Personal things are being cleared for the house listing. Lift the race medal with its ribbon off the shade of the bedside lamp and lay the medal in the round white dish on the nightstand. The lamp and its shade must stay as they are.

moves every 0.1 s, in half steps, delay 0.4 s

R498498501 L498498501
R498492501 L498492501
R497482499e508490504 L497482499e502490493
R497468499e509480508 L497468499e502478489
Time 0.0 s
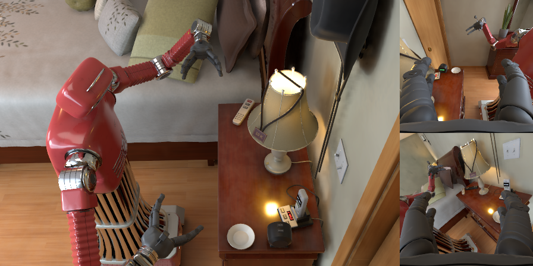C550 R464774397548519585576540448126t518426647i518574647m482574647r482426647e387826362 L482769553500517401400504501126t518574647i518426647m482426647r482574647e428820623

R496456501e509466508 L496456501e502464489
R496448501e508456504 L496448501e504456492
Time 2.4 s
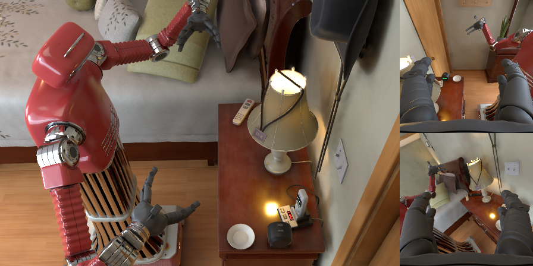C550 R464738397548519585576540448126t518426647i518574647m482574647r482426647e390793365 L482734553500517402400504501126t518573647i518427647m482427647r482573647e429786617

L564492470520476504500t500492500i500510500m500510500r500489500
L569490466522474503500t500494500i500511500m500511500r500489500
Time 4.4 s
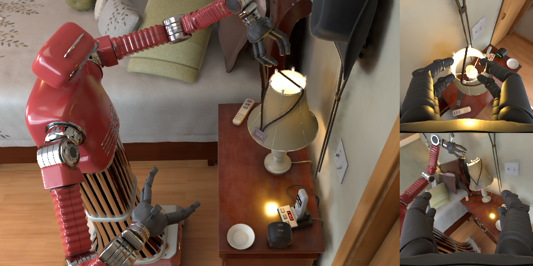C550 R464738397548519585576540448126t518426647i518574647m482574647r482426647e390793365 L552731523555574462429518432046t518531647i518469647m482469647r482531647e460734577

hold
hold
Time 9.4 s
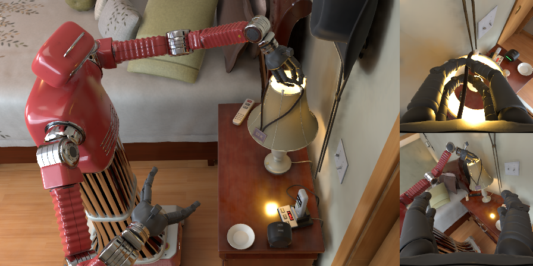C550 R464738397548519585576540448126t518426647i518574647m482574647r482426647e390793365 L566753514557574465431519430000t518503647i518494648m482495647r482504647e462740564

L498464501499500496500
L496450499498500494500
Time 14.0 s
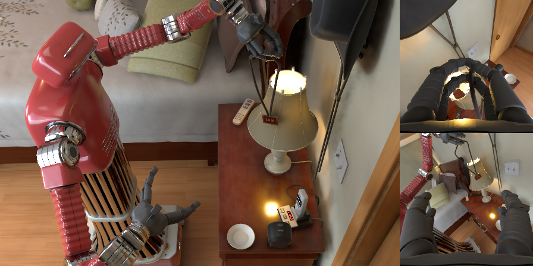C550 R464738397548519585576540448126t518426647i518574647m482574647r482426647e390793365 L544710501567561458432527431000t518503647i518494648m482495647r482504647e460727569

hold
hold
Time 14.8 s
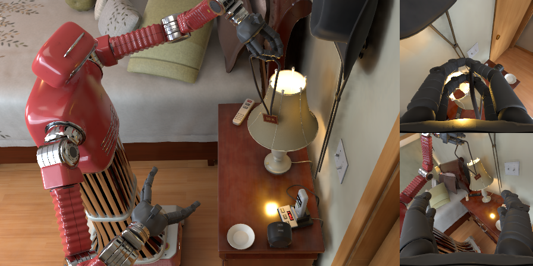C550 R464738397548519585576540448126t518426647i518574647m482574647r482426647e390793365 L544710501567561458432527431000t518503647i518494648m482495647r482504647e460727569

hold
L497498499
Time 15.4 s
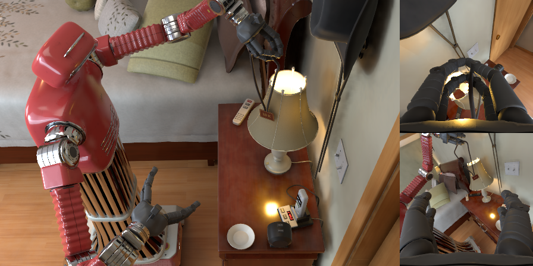C550 R464738397548519585576540448126t518426647i518574647m482574647r482426647e390793365 L544710501567561458432527431000t518503647i518494648m482495647r482504647e460727569

L480506471491494505500
L477508463490492508500
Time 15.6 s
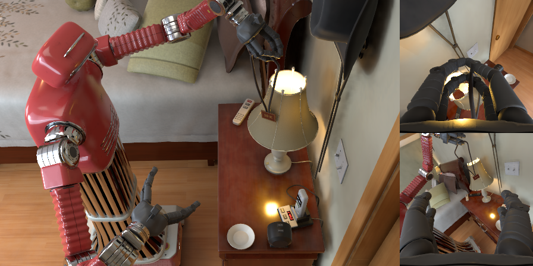C550 R464738397548519585576540448126t518426647i518574647m482574647r482426647e390793365 L544710500566562458433525431000t518503647i518494648m482495647r482504647e460727568

L474514456488490508500
L472520450486488509500e506522479
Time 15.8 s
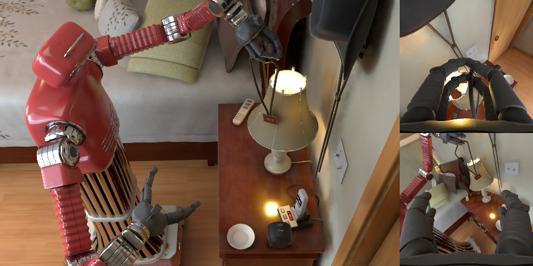C550 R464738397548519585576540448126t518426647i518574647m482574647r482426647e390793365 L542711498566562458433523429000t518503647i518494648m482495647r482504647e460728568

L472528444483488512500e507530470
L471536440481488513500
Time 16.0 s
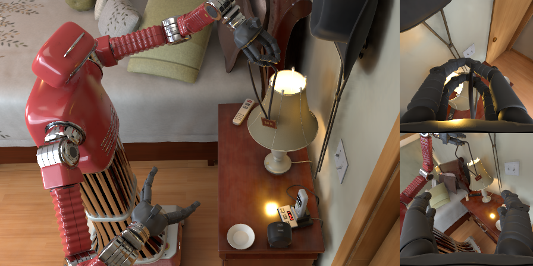C550 R464738397548519585576540448126t518426647i518574647m482574647r482426647e390793365 L540712494566562457435518426000t518503647i518494648m482495647r482504647e461729566

L469546433481486513500
L470548430481484513500
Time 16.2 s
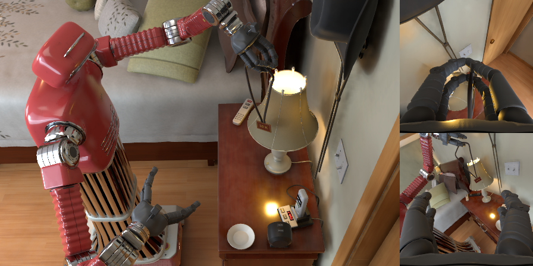C550 R464738397548519585576540448126t518426647i518574647m482574647r482426647e390793365 L537714489566562457438513423000t518503647i518494648m482495647r482504647e461731564

L471556427482484515500
L472562429480486515500
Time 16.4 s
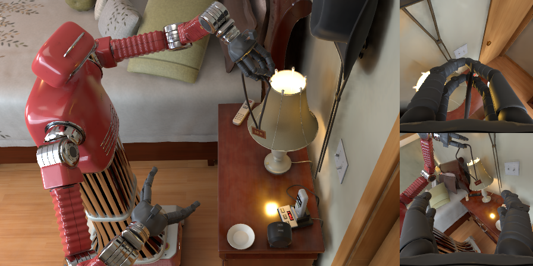C550 R464739397548519585576540448126t518426647i518574647m482574647r482426647e390793365 L534719482565562456441504419000t518503647i518494648m482495647r482504647e462734561

L476568430479486513500
L479576431481486513500
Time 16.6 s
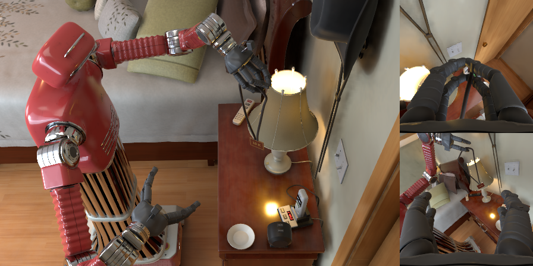C550 R464738397548519585576540448126t518426647i518574647m482574647r482426647e390793365 L531724474564562455446495416000t518503647i518494648m482495647r482504647e462738557

L479578433481486513500e494560458
L481580432483486512500
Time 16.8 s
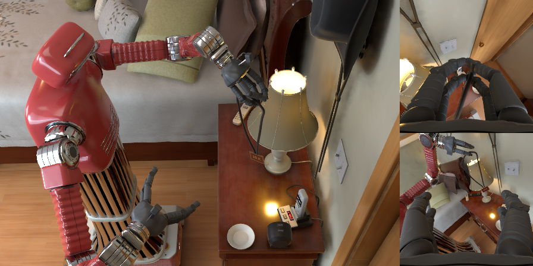C550 R464738397548519585576540448126t518426647i518574647m482574647r482426647e390793365 L528731467563562454451486414000t518503647i518494648m482495647r482504647e462742553

L483582432483486512500
L482580434481486513500
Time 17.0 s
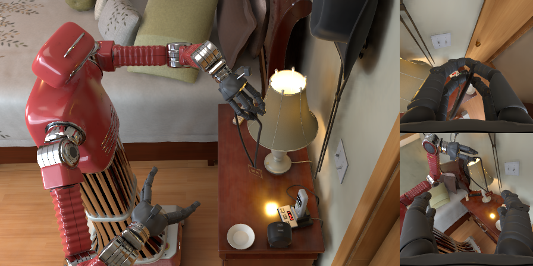C550 R464738397548519585576540448126t518426647i518574647m482574647r482426647e390793365 L526740459563562453457477413000t518503647i518494648m482495647r482504647e462748549

L482582434481488513500e487538468
L483576438483488512500e490520478
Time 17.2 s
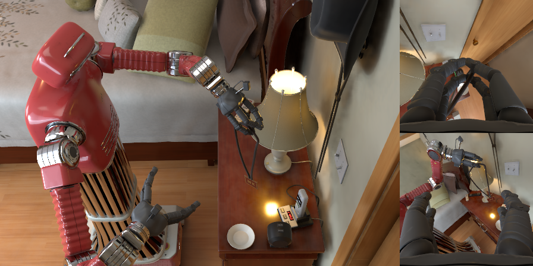C550 R464738397548519585576540448126t518426647i518574647m482574647r482426647e390793365 L524749451562562452463469412000t518503647i518494648m482495647r482504647e461755544

L484574440485488511500e495500479
L485568444484488510500e495500479
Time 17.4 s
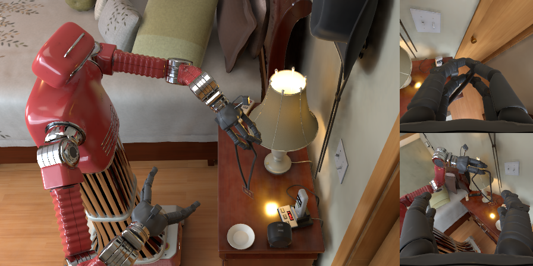C550 R464738397548519585576540448126t518426647i518574647m482574647r482426647e390793365 L522758444562562451470462413000t518503647i518494648m482495647r482504647e459760540

L486556452486490509500e493500479
L486554458488492508500e492506475
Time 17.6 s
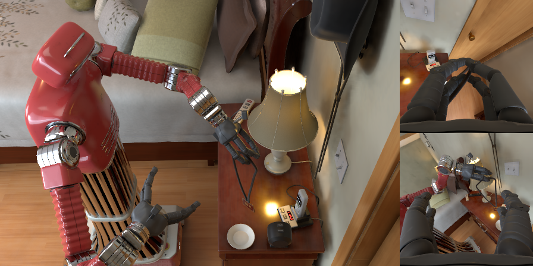C550 R464738397548519585576540448126t518426647i518574647m482574647r482426647e390793365 L521767437561562450476455414000t518503647i518494648m482495647r482504647e458762537

L490542465490492508500e492504475
L492538471492494507500e493502479
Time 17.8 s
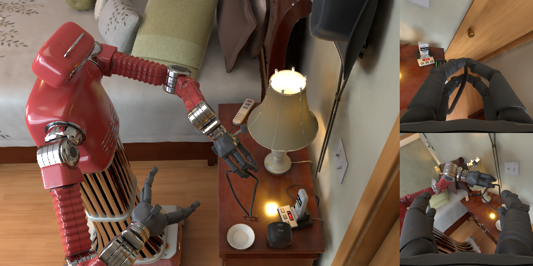C550 R464738397548519585576540448126t518426647i518574647m482574647r482426647e390793365 L520775431561561450481449416000t518503647i518494648m482495647r482504647e458762535

L492528475493496504500e494502483
L494522481495496504500
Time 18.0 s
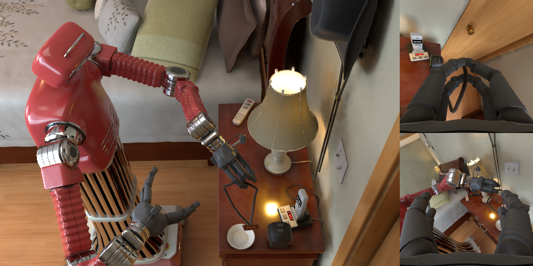C550 R464738397548519585576540448126t518426647i518574647m482574647r482426647e390792365 L518781426561561449486445418000t518503647i518494648m482495647r482504647e457762532

L494514487
L495506491498498501500e498498494
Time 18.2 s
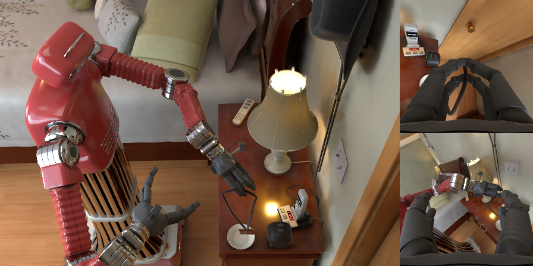C550 R464738397548519585576540448126t518426647i518574647m482574647r482426647e390793365 L518786422561561448490442419000t518503647i518494648m482495647r482504647e456763530

Le501494497
hold
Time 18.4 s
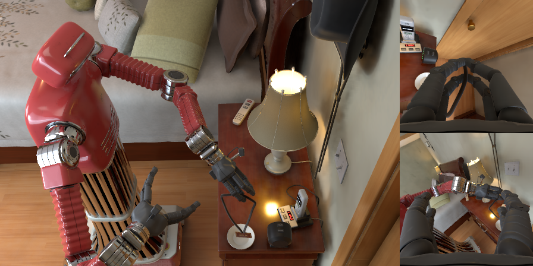C550 R464738397548519585576540448126t518426647i518574647m482574647r482426647e390793365 L517788420560561448492440420000t518503647i518494648m482495647r482504647e455763528

hold
L498498501
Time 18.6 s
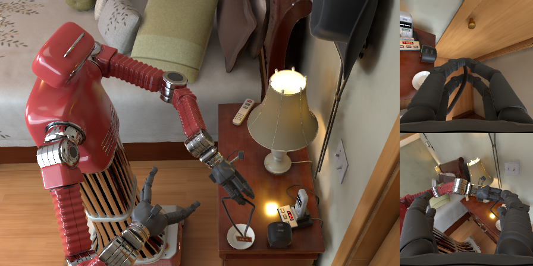C550 R464738397548519585576540448126t518426647i518574647m482574647r482426647e390793365 L516790419561560448493440421000t518503647i518494648m482495647r482504647e455763527

hold
hold
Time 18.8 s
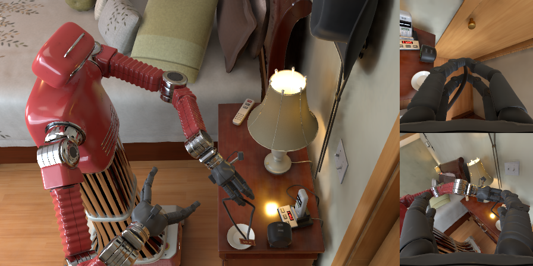C550 R464738397548519585576540448126t518426647i518574647m482574647r482426647e390793365 L517790419561560448493439421000t518503647i518494648m482495647r482504647e455763527

hold
hold
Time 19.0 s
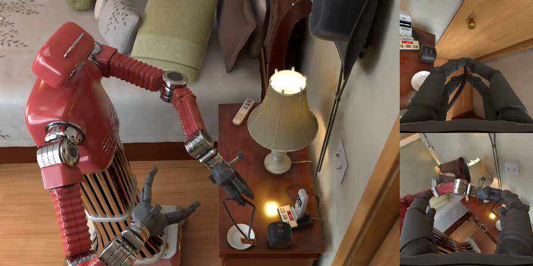C550 R464738397548519585576540448126t518426647i518574647m482574647r482426647e390793365 L517790419561560448493439421000t518503647i518494648m482495647r482504647e455763527

hold
hold
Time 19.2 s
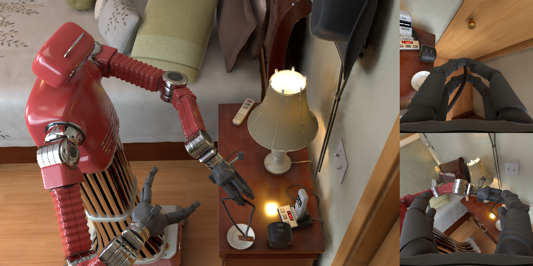C550 R464738397548519585576540448126t518426647i518574647m482574647r482426647e390793365 L517790419561560448493439421000t518503647i518494648m482495647r482504647e455763527

hold
hold
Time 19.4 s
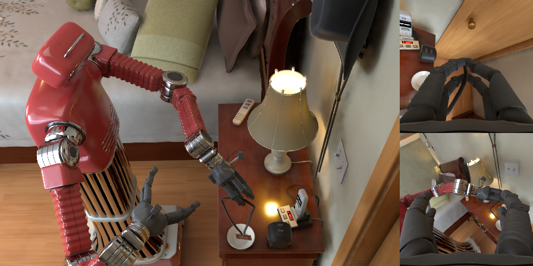C550 R464738397548519585576540448126t518426647i518574647m482574647r482426647e390793365 L517790419561560448493439421000t518503647i518494648m482495647r482504647e455763527

hold
hold
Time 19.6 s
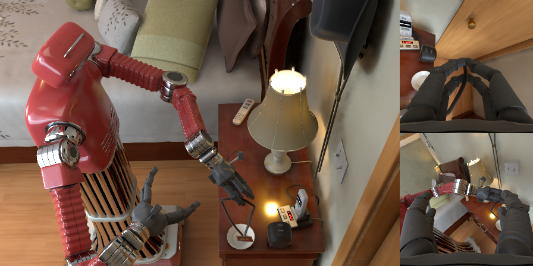C550 R464738397548519585576540448126t518426647i518574647m482574647r482426647e390793365 L517790419561560448493439421000t518503647i518494648m482495647r482504647e455763527

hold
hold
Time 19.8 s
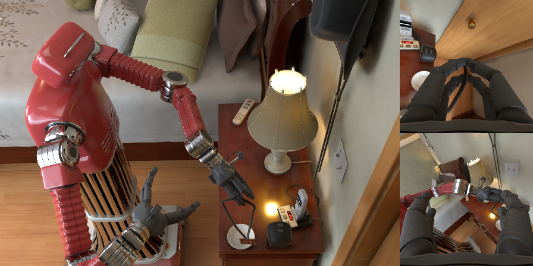C550 R464738397548519585576540448126t518426647i518574647m482574647r482426647e390793365 L517790419561560448493439421000t518503647i518494648m482495647r482504647e455763527

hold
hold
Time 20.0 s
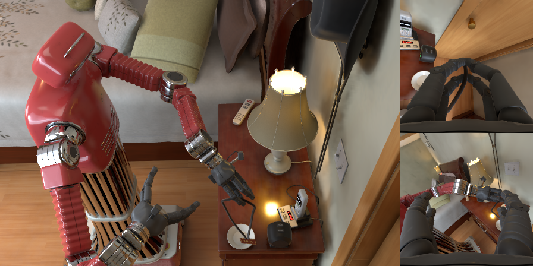C550 R464738397548519585576540448126t518426647i518574647m482574647r482426647e390793365 L517790419561560448493439421000t518503647i518494648m482495647r482504647e455763527

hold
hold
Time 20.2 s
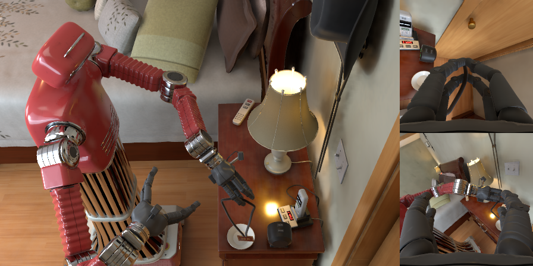C550 R464738397548519585576540448126t518426647i518574647m482574647r482426647e390793365 L517790419561560448493439421000t518503647i518494648m482495647r482504647e455763527

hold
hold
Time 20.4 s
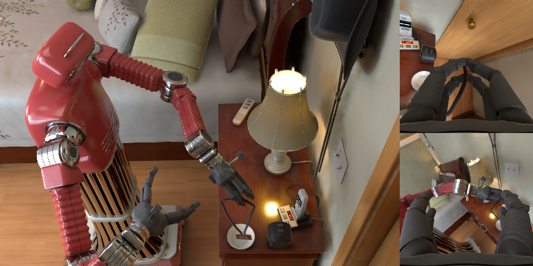C550 R464738397548519585576540448126t518426647i518574647m482574647r482426647e390793365 L517790419561560448493439421000t518503647i518494648m482495647r482504647e455763527

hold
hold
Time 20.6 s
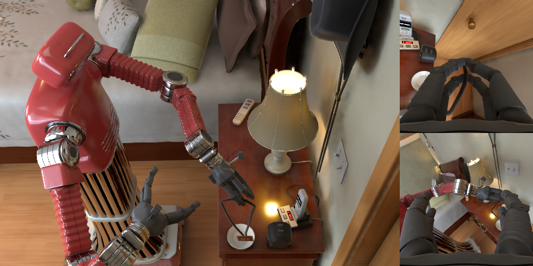C550 R464738397548519585576540448126t518426647i518574647m482574647r482426647e390793365 L517790419561560448493439421000t518503647i518494648m482495647r482504647e455763527

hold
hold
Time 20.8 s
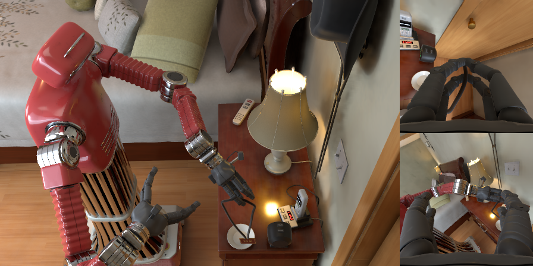C550 R464738397548519585576540448126t518426647i518574647m482574647r482426647e390793365 L517790419561560448493439421000t518503647i518494648m482495647r482504647e455763527

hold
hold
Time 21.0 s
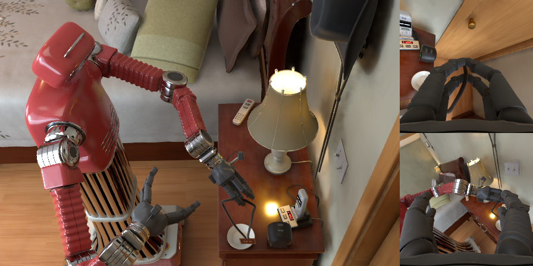C550 R464738397548519585576540448126t518426647i518574647m482574647r482426647e390793365 L517790419561560448493439421000t518503647i518494648m482495647r482504647e455763527

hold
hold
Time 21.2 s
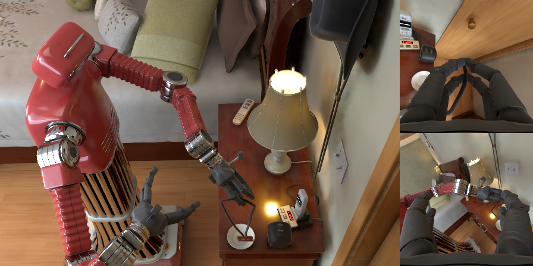C550 R464738397548519585576540448126t518426647i518574647m482574647r482426647e390793365 L517790419561560448493439421000t518503647i518494648m482495647r482504647e455763527

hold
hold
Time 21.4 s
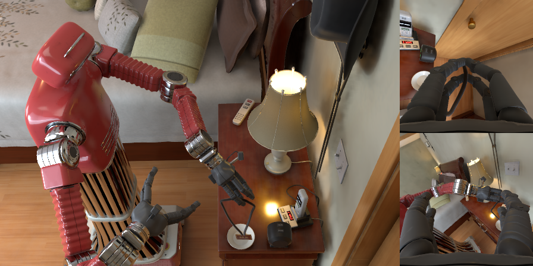C550 R464738397548519585576540448126t518426647i518574647m482574647r482426647e390793365 L517790419561560448493439421000t518503647i518494648m482495647r482504647e455763527

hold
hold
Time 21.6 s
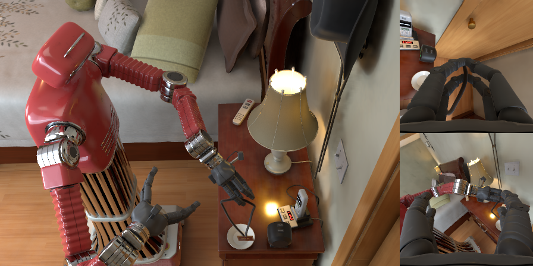C550 R464738397548519585576540448126t518426647i518574647m482574647r482426647e390793365 L517790419561560448493439421000t518503647i518494648m482495647r482504647e455763527

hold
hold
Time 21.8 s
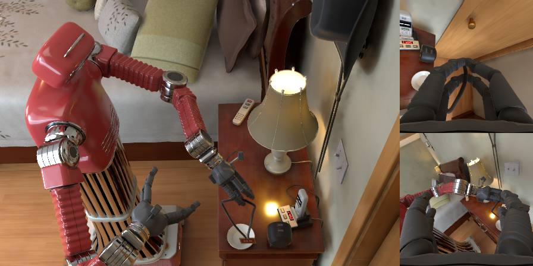C550 R464738397548519585576540448126t518426647i518574647m482574647r482426647e390793365 L517790419561560448493439421000t518503647i518494648m482495647r482504647e455763527

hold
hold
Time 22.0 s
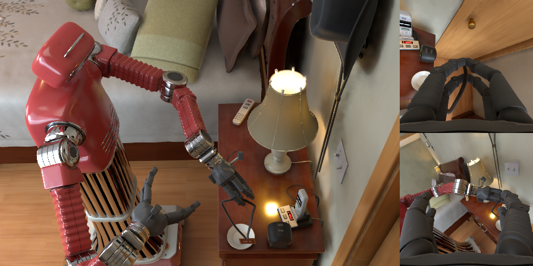C550 R464738397548519585576540448126t518426647i518574647m482574647r482426647e390793365 L517790419561560448493439421000t518503647i518494648m482495647r482504647e455763527

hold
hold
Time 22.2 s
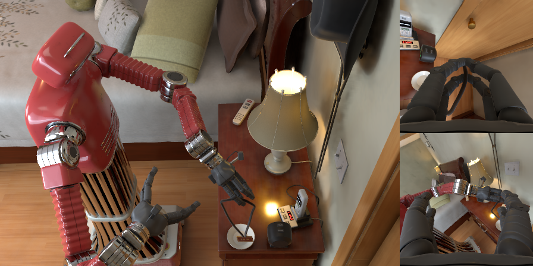C550 R464738397548519585576540448126t518426647i518574647m482574647r482426647e390793365 L517790419561560448493439421000t518503647i518494648m482495647r482504647e455763527

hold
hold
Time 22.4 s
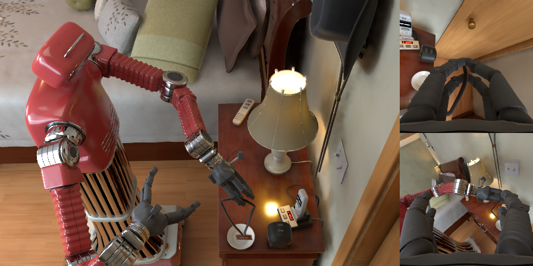C550 R464738397548519585576540448126t518426647i518574647m482574647r482426647e390793365 L517790419561560448493439421000t518503647i518494648m482495647r482504647e455763527

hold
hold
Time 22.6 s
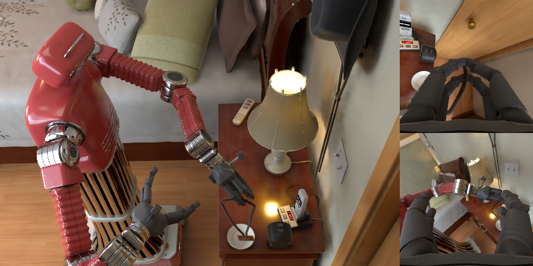C550 R464738397548519585576540448126t518426647i518574647m482574647r482426647e390793365 L517790419561560448493439421000t518503647i518494648m482495647r482504647e455763527

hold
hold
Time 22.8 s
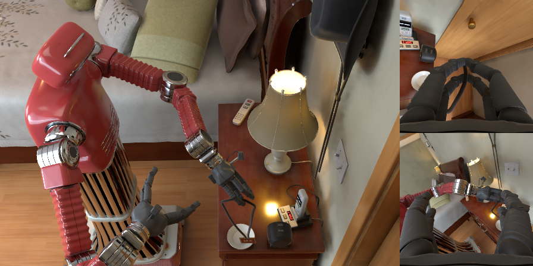C550 R464738397548519585576540448126t518426647i518574647m482574647r482426647e390793365 L517790419561560448493439421000t518503647i518494648m482495647r482504647e455763527

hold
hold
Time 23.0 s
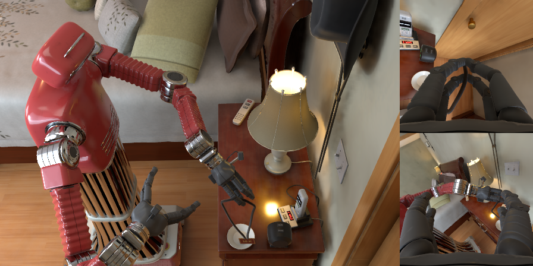C550 R464738397548519585576540448126t518426647i518574647m482574647r482426647e390793365 L517790419561560448493439421000t518503647i518494648m482495647r482504647e455763527

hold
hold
